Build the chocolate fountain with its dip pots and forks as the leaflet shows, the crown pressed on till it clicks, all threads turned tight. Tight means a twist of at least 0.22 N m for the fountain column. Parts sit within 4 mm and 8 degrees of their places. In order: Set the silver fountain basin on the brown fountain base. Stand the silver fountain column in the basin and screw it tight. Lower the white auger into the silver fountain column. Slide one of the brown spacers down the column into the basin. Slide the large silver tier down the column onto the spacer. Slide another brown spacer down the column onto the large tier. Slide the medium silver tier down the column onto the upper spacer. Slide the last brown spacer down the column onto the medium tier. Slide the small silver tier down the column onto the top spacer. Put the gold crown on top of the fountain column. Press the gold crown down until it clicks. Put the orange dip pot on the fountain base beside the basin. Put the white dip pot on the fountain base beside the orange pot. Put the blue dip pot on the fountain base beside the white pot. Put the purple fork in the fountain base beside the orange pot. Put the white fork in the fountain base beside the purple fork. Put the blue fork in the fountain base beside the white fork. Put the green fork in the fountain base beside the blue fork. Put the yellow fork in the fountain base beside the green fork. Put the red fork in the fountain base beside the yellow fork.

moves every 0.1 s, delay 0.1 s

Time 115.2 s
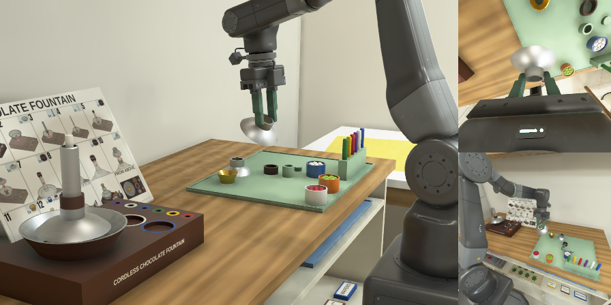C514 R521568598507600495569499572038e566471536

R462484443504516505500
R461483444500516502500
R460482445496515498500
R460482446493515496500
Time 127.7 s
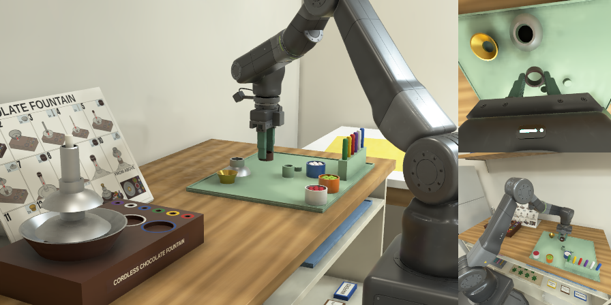C514 R526601646500600500547500588039e555495572

R472470446
R471472445
R471474445
R471476445
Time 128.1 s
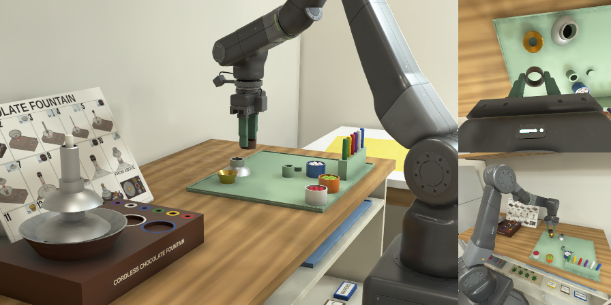C514 R511586621500600500547500588039e554483554

R471476444
R470477444
R470478444
R470478444
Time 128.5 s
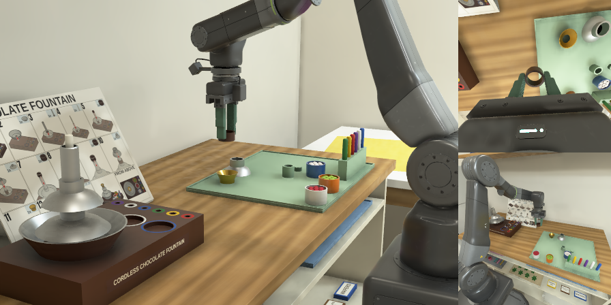C514 R498576597501600500547500588039e555477539

R471478443
R471479444
R470479444
R469479444
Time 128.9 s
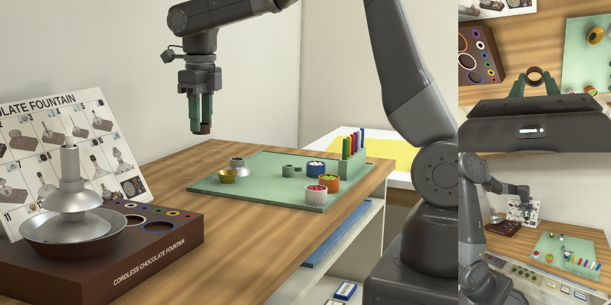C514 R484567573501600500547499588039e555473526

R470480444
R471481444
R471481443
R470481443
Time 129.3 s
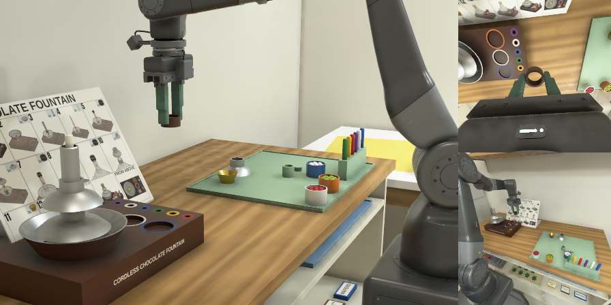C514 R470558548501600500547500588039e553473517

R470482444
R470482444
R470483443
R470484443500500501500
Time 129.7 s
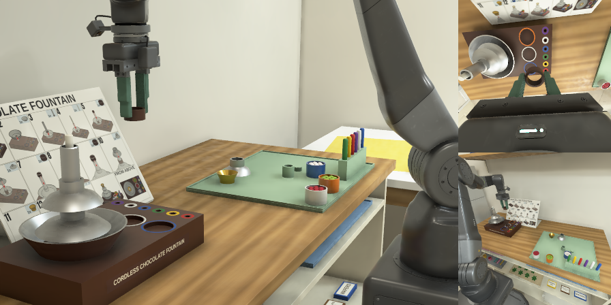C514 R457551527501600500547500588039e546476508

R470487443
R471490444
R474496451
R479502460
